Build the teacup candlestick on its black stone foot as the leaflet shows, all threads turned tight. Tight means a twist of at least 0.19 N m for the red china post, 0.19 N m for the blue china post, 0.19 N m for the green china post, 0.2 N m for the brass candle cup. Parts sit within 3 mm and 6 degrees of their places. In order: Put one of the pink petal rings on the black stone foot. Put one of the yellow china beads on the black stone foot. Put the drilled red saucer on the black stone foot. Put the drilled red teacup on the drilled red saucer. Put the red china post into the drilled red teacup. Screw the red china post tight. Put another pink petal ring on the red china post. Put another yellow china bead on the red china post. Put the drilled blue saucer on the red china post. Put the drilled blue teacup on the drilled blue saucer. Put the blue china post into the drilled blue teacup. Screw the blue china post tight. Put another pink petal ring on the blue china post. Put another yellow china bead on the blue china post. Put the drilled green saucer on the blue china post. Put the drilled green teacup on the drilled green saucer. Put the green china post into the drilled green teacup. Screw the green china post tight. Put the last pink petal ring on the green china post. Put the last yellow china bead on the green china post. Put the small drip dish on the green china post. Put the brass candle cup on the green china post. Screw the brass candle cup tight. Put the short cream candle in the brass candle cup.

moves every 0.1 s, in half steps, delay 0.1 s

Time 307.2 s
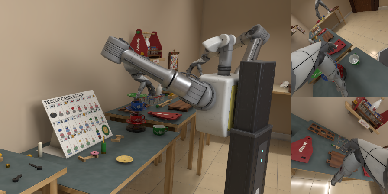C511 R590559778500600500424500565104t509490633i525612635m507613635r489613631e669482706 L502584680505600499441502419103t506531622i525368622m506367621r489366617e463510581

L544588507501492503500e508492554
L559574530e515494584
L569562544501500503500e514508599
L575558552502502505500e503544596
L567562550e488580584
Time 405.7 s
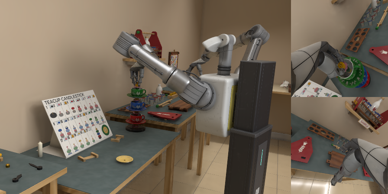C511 R589559778500600500424500565104t509490633i525612635m507613635r489613631e669482705 L488566716500600500556500417021t515472634i526436635m507433635r489453560e474504610

L499480497t499506500i500491500m500491500r500502503e508488502
L500462496t499507500i499488500m500489500r500503507
L501452494500504500500t499504500m500492500r500503507
L497452487500508500500t500500499r500501506
L490462470500516500500t500498500r500501504
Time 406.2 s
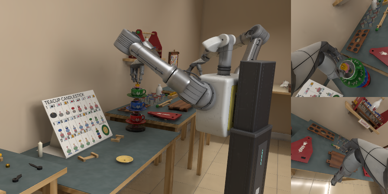C511 R589559778500600500424500565104t509490633i525612635m507613635r489613631e669482705 L488560716500600500555500416039t514479634i526424635m507423635r489456566e475501608

L483478451500522500500r500500503
L473494426500530500500r500500502e468510418
L466504408500534500500e464518399
L463512398501534498500r500500501e466526391
L462520395499534497500e471532391
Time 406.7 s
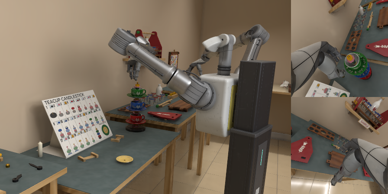C511 R589559778500600500424500565104t509490633i525612635m507613635r489613631e669482705 L482556702499600500535501406038t514477634i526423635m507422635r489456571e469502590

L465526397498534499500e479534392
L468532396498534499500e488534397
L472536396498534499500e494534398
L479538397498534499500e500534403
L487544399498536499500e505534411
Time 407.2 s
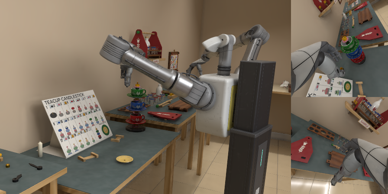C511 R589559778500600500424500565104t509490633i525612635m507613635r489613631e669482706 L473563675499600500505500400038t514477634i526423635m507422635r489456571e464510561

L493550400498536499500e509534417
L500556403498536499500e512532423
L507560407498536499500
L512564410498536499500
L516566412498536499500
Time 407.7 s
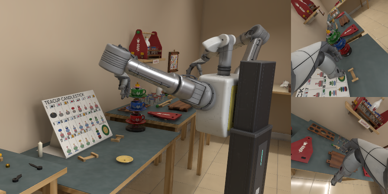C511 R589559778500600500424500565104t509490633i525612635m507613635r489613631e669482706 L472577650499600501473500404038t514477634i526423635m507422635r489456571e468519538

L516566412499536497500
L514566411498536499500
L514568411498536499500
L514568411496536498500
L510568411496536498500
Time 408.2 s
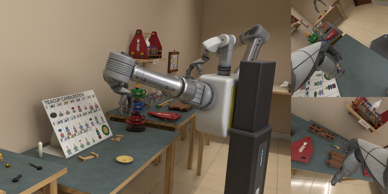C511 R589559778500600500424500565104t509490633i525612635m507613635r489613631e669482706 L475594627499600501443501417038t514477634i526423635m507422635r489456571e474525523

L507568412498536499500
L507568412498534499500
L508566410498534499500
L507566412497536501500
L507568412497536501500
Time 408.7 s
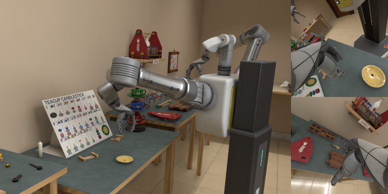C511 R589559778500600500424500565104t509490633i525612635m507613635r489613631e669482706 L477612604500600501421501439038t514477634i526423635m507422635r489456571e479528515

L507566416497534501500
L507562425498532499500
L504550444498524499500
L502534465497516501500
L504516484497510501500
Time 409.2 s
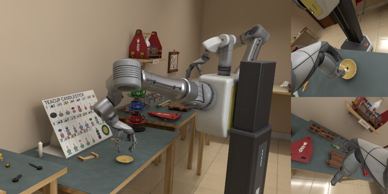C511 R589559778500600500424500565104t509490633i525612635m507613635r489613631e669482706 L479628584501600501407501464038t514477634i526423635m507422635r489456571e481530512

L503506495
hold
hold
hold
Lt499503501i500495502m500498501r500500501
Lt498513502i500483503m500489502r499502514
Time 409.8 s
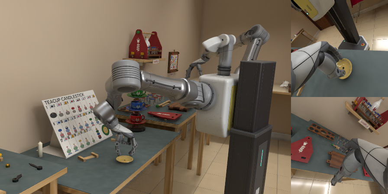C511 R589559778500600500424500565104t509490633i525612635m507613635r489613631e669482706 L479631582500600500405500468038t514477634i526423636m507422635r489456571e480531512

Lt496525501i500474501m500477502r498492540
Lt496528498i499475498m500471500r497452557
Lt497521496i499481496m500476498r498433544
Lr501441518
hold
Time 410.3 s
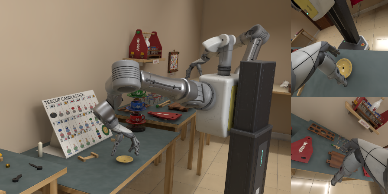C511 R589559778500600500424500565104t509490633i525612635m507613635r489613631e669482706 L479631582500600500405500468101t509508634i525390635m507390636r486405633e480531512

Lt500501500i500499500r502489498
Lt501495501i500505501m500502500r501501500
L503504499t501491501i500508501m500505500r500505500
L502510501498500499500t501493500m500505500
L502516501495500497500t501496500i500504500m500505500r500505500e482504518
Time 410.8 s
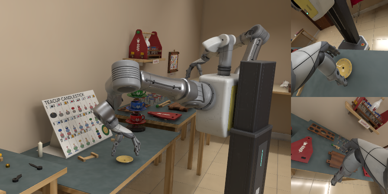C511 R589559778500600500424500565104t509490633i525612635m507613635r489613631e669482706 L479631582500600499405500468095t510504634i525394636m507391635r489392631e480531512

L500518500495500497500t500497500i500501500m500502500
L500520500495500497500t500489501i500506500m500504500
L502520501495500497500t500500501i500501500
L504516502496500498500t500503500m500502500
L502512501496500500500i500497500
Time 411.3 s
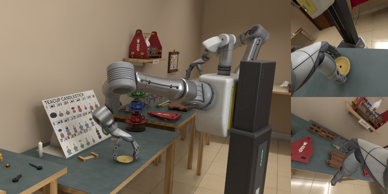C511 R589559778500600500424500565104t509490633i525612635m507613635r489613631e669482706 L479637582503600495405501468084t511498635i525398636m507396635r489396631e476534516

L501506498
hold
hold
hold
L500498500500498500500t500497500i500503500m500504500r500503500
L500496500t501496500i500504500m500506500r500505500
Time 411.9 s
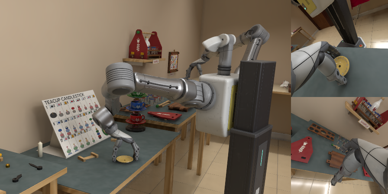C511 R589559778500600500424500565104t509490633i525612635m507613635r489613631e669482706 L479638582503600493405501468089t510502634i525396636m507396635r489396631e475535517

Lt501496500i500504500
L503498499t501496500i500504500m500505500r500505500
Lt501496500i500504500m500505500r500505500
Lt500501500i500504500m500505500r500505500
Lt500501500i500504500m500500501r500505500
Li500504500m500499500r500505500
Li500504500r500505500
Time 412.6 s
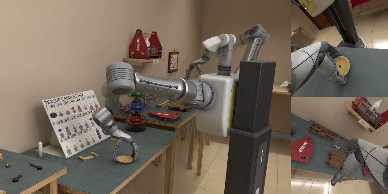C511 R589559778500600500424500565104t509490633i525612635m507613635r489613631e669482706 L479638582503600493406501467078t511499634i525405636m506403636r489407631e475534517

Li500504500r500501500
Li500504500r500499500
Lt500495501i500501500m500501500r500501500
Lt500490501i500502500m500503500r500501500
Lt500491501
Lt500493500i500503500
Lt500493500i500504500m500501500
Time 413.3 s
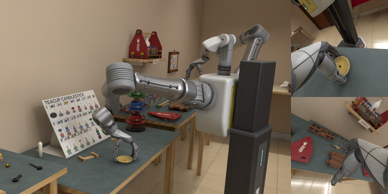C511 R589559778500600500424500565104t509490633i525612635m507613635r489613631e669482706 L479638582503600493406501467075t511497634i525407636m506404635r489408631e475534517

Lt500494500
Lt500494500
L501496498
L502488501t500493500i499504500
L501476507500498500500t500493501
